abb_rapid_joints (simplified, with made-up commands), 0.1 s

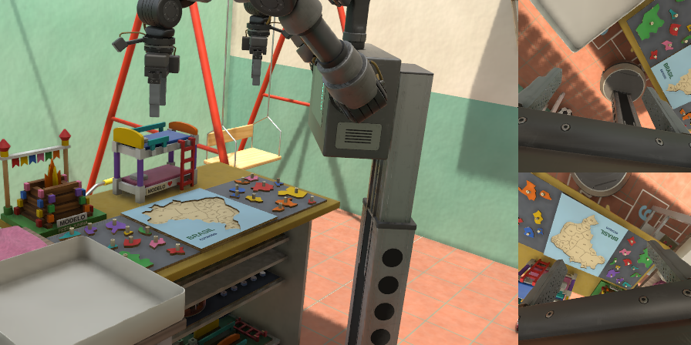R joints 138 10 -86 123 -69 45 -146, 313 -36 521, 0 0 -100, 0 100 0, 110. L joints 141 29 -137 86 -78 43 133, 543 356 508, 0 0 -100, 0 -100 0, 110. Torso joints 814. Base. Camera 383 1685 798, -5 -95 -31, -100 4 7
T_ROB_R: MoveAbsJ [137.7,9.7,-85.8,123.1,-69.3,44.8,-146.2], v10, fine, tool0;
T_ROB_R: g_MoveTo 110.0;
T_ROB_L: MoveAbsJ [140.6,29.4,-136.9,85.7,-77.6,43.3,132.8], v10, fine, tool0;
T_ROB_L: g_MoveTo 110.0;
Set_torso [813.8];
Set_base [0.0,0.0,0.0];

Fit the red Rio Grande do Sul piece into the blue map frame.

T_ROB_R: MoveAbsJ [137.8,9.8,-85.5,123.4,-69.1,44.9,-145.7], v300, fine, tool0;
T_ROB_L: MoveAbsJ [140.7,29.5,-136.7,86.1,-77.7,43.2,133.2], v500, fine, tool0;
Set_base [30.2,-1.5,-5.9];
